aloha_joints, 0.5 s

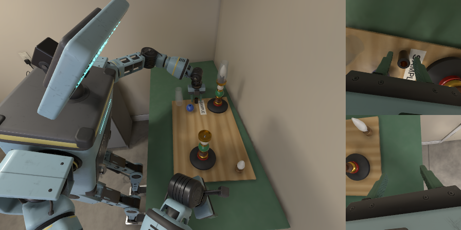R joints 85 57 -63 121 -119 85 50, 502 -251 954, 40 8 -91, 16 -99 -1, 76. L joints 99 53 -98 70 -92 69 104, 552 443 801, 1 0 -100, 100 -6 1, 49. Torso joints 440. Base. Camera 419 -413 1598, -3 68 -74, 100 -4 -8
[1.727, 0.931, -1.709, 1.222, -1.597, 1.205, 1.819, 0.44, 1.484, 0.986, -1.092, 2.115, -2.078, 1.479, 0.870, 0.69, 0.440, 0.000, 0.000, 0.000]

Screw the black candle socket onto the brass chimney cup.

[1.726, 0.932, -1.708, 1.223, -1.598, 1.204, 1.828, 0.15, 1.484, 0.987, -1.092, 2.115, -2.077, 1.479, 0.870, 0.69, 0.440, 0.000, 0.000, 0.000]
